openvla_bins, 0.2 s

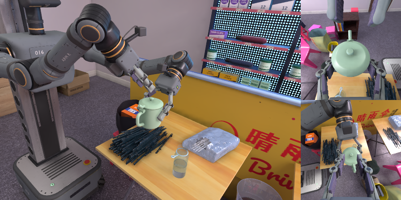R -18 -50 598, 47 52 71, 62 38 -69, 36. L 1 41 662, -52 80 -30, -79 -31 54, 76. Camera 678, 5 -90 -44

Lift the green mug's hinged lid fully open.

132 137 136 128 130 129 87 128 128 128 128 128 128 153
